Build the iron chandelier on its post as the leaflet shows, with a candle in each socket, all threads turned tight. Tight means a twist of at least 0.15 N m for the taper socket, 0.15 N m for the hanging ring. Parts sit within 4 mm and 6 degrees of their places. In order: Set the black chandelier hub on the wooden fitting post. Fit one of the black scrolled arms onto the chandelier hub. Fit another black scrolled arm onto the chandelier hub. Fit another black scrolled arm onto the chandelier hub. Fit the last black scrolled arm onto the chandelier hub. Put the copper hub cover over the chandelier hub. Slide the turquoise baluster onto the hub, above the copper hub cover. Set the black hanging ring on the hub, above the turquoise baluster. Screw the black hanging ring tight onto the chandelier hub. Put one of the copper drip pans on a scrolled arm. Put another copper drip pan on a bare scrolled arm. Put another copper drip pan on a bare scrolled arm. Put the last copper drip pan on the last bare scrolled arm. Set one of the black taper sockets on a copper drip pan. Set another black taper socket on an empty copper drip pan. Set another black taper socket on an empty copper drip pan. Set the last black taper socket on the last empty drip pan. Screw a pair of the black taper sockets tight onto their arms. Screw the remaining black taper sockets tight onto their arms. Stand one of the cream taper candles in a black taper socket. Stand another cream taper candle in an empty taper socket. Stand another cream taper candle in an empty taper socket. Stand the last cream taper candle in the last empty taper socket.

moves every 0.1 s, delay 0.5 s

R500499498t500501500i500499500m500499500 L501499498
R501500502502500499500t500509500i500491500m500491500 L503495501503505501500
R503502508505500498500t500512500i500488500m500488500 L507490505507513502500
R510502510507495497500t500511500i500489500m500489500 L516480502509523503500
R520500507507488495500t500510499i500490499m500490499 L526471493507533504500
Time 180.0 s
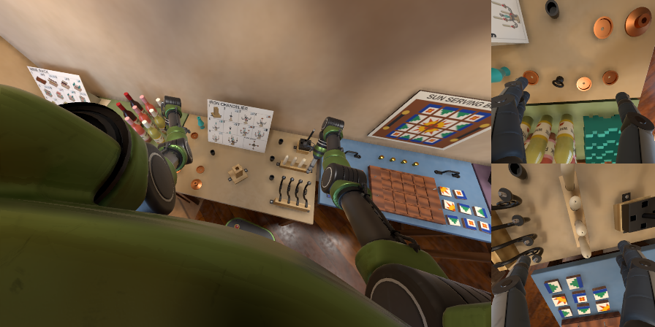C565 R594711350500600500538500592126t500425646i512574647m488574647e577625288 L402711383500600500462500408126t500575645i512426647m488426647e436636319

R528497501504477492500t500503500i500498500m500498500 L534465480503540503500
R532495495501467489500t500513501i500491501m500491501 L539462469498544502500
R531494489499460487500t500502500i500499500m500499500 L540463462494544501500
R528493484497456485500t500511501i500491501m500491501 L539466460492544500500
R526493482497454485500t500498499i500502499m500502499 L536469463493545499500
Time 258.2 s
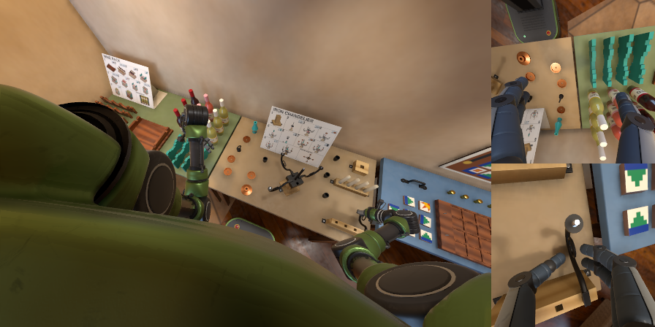C565 R665734276532595506585475453022t500480645i512519646m488519646e586650235 L443672357503600498417504556126t500575645i512426647m488426647e454656271

R504527500
R503524500
R502516499
hold
hold
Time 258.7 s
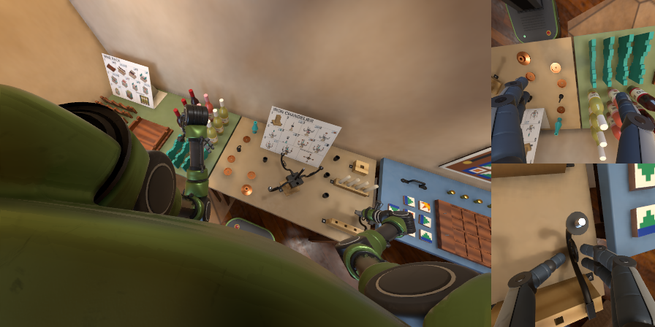C565 R666742277531595506585475453022t500480645i512519647m488519646e590648236 L443672357503600498417504556126t500575645i512426647m488426647e454656271

hold
hold
Rt500504500i500496500m500496500
Ri500495500
Rt500505500m500495500
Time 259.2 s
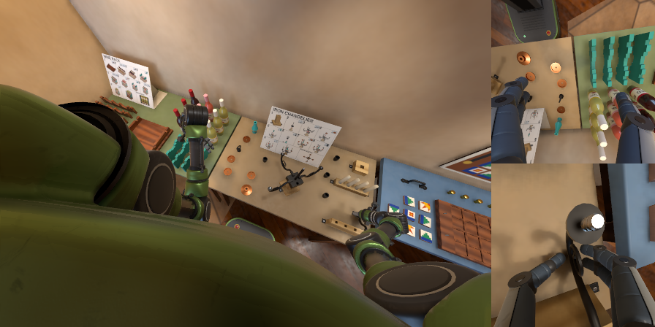C565 R667748277532595506585475453022t500480645i512519646m488519646e596645238 L443672357503600498417504556126t500575645i512426647m488426647e454656271

Rt500505500i500495500m500495500
Rt500505500i500495500m500495500
Rt500505500i500495500m500495500
Rt500505500i500495500m500495500
Rt500505500i500495500m500495500
Rt500505500i500495500m500495500
Rt500504500i500495500m500495500
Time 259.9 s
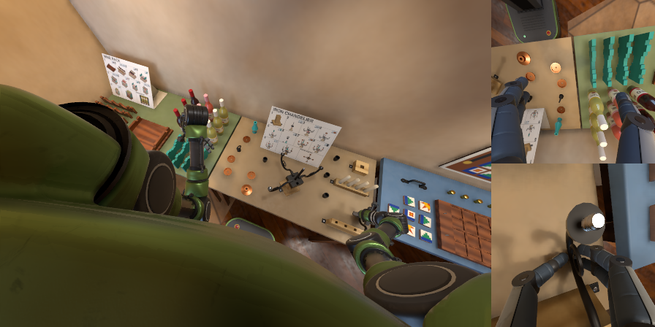C565 R667748277532595506585475453011t500486645i512513647m488514646e596645238 L443672357503600498417504556126t500575645i512426647m488426647e454656271

Rt500506497i500494497m500495498
Rt500513493i500489494m500490495
Rt500518489i500485491m500486492
R499499500i500485492
Rt500513493i500488494m500489494
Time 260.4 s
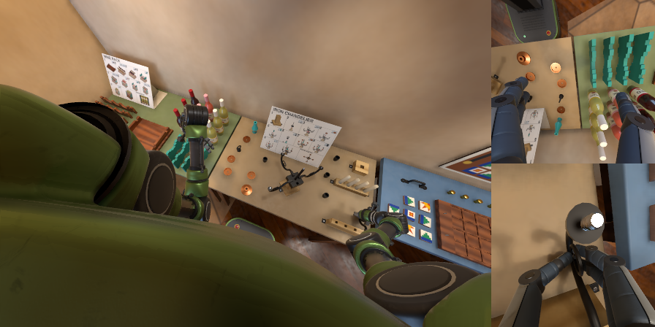C565 R667748277532595506585475453000t500492646i512508647m488508647e596645238 L443672357503600498417504556126t500575645i512426647m488426647e454656271

Ri500488495
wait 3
R499494499
R499489499
R499481499
R499474499
R499472499
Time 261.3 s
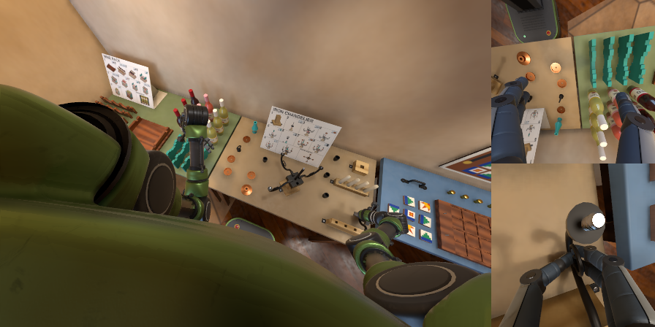C565 R667748277532595506585475453000t500495644i512506646m488506646e596645238 L443672357503600498417504556126t500575645i512426647m488426647e454656271

R499473499
R499481499500499500500t500515492i500486493m500487493
Rt500517491i500484493m500485493
Rt500519489i500483491m500483491
hold
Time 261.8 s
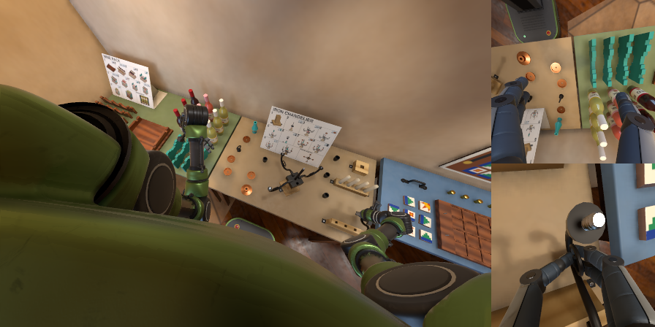C565 R667741277532595506585475453000t500494644i512506646m488506646e591648236 L443672357503600498417504556126t500575645i512426647m488426647e453656271

hold
R491494501500491500500
R482489503500482500500
R471485506501469499500
R465484507501461499500
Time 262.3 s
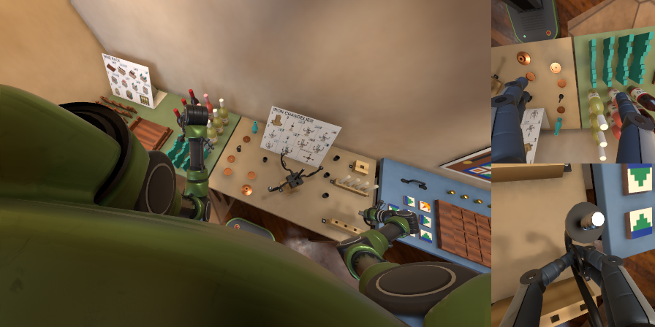C565 R667737277531595507585475454000t500494644i512505646m488506646e589649236 L443672357503600498417504556126t500575645i512426647m488426647e454656271

R461484508501455500500
R461484508501452500500
R462486508501451501500
R465487508501451500500
R468489510501451499500
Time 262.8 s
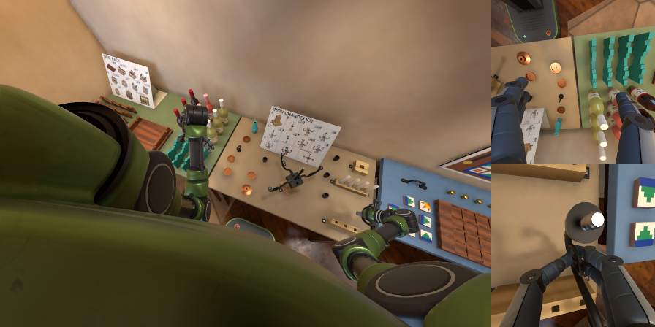C565 R660733278529594516594474479000t500494644i512505646m488506646e584651234 L443672357503600498417504556126t500575645i512426647m488426647e453656271

R473489512502451497500
R475490513502451496500
R475491513502451496500
R472491511501451497500
R470491510500451499500
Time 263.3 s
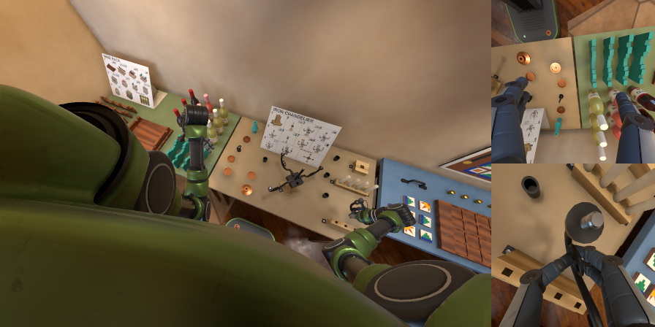C565 R645728283513594532586473544000t500494644i512505646m488506646e578653234 L443672357503600498417504556126t500575645i512426647m488426647e454656271

R467491509499451500500
R465491507498451501500
R462490505497451503500
R460490504496451504500
R459490504495451504500
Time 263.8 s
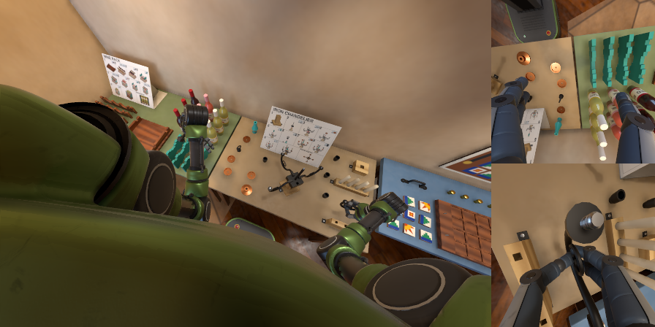C565 R634725288492593536537469588000t500494644i512505646m488506646e574653235 L443672357503600498417504556126t500575645i512426647m488426647e454656271

R459490505496451504500
R461490507497450503500
R462492508498450502500
R463493509499451501500
R462494510499451501500
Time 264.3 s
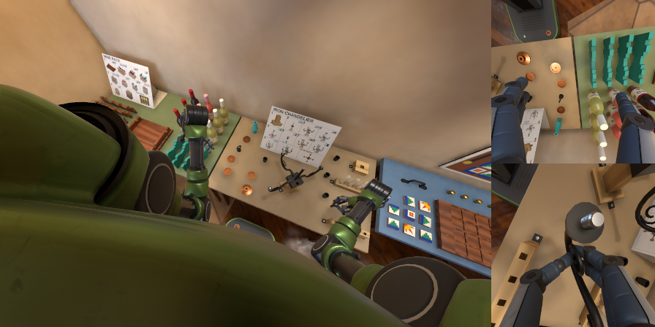C565 R618721290468593518473473592000t500494644i512505646m488506646e570654236 L443672357503600498417504556126t500575645i512426647m488426647e454656271

R461494510500451501500
R459495510499451501500
R458497511499452501500
R459499510499455501500
R464503509500462501500
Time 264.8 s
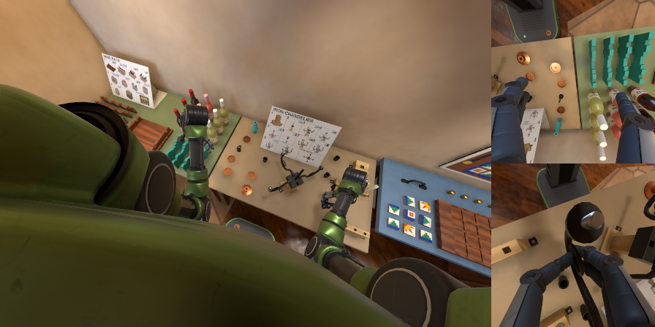C565 R602718293464592489419475554000t500495644i512505646m488506646e563655235 L443672357503600498417504556126t500575645i512426647m488426647e454656271

R472504507500471501500
R483504503500482501500
R492502501
hold
R499499500501500500500
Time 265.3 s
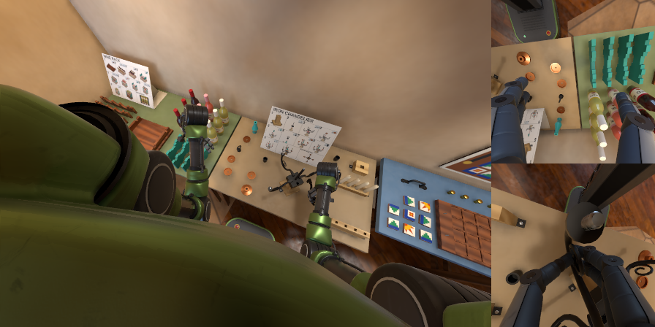C565 R586718297478592467404474493000t500495644i512505646m488506646e558655232 L443672357503600498417504556126t500575645i512426647m488426647e454656271

hold
Rt500518490m500482490
hold
hold
hold
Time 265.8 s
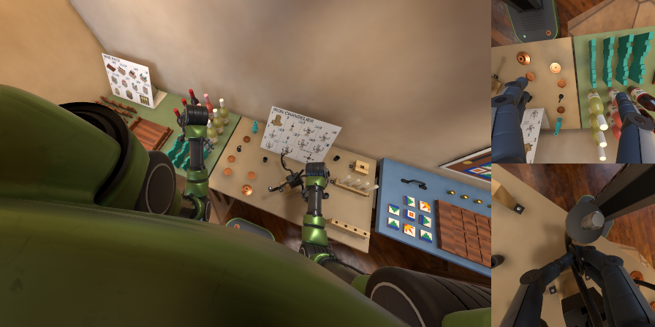C565 R582719298483591464406474478000t500495644i512505646m488506646e558656230 L443672357503600498417504556126t500575645i512426647m488426647e454656271

hold
hold
hold
hold
R501499499
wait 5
R500499499
hold
hold
R500504498
R500508498500501500500
R500508498
R500506499
R500504500
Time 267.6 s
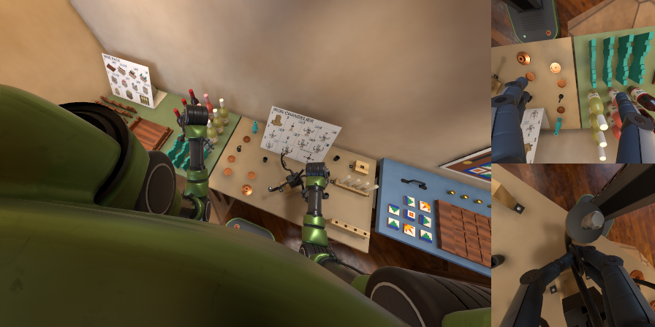C565 R582719298483592464406474479000t500494644i512505646m488506646e558656230 L443672357503600498417504556126t500575645i512426647m488426647e454656271

R500503500
R500503499
R500504499
R500504499
R500504499
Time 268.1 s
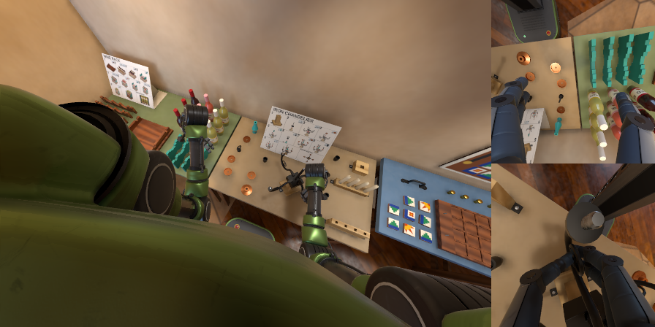C565 R582722298482592464406474479000t500494644i512505646m488506646e558655231 L443672357503600498417504556126t500575645i512426647m488426647e454656271

R500505499
R500507499501500501500
R500510499502500501500
R500511498503501501500
R500511498503500501500
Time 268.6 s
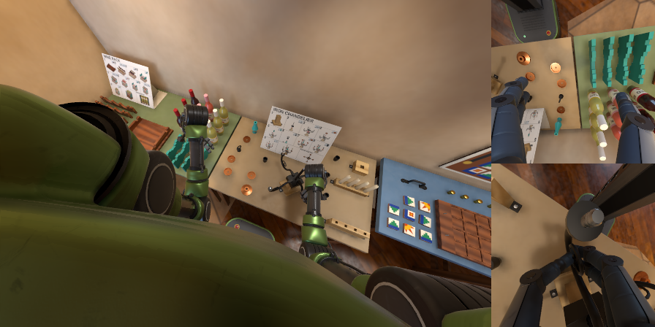C565 R582724298482592464406474479000t500494644i512505646m488506646e558655231 L443672357503600498417504556126t500575645i512426647m488426647e454656271

R500510499503500501500
R500508499
R500506499
hold
R500501499501500500500
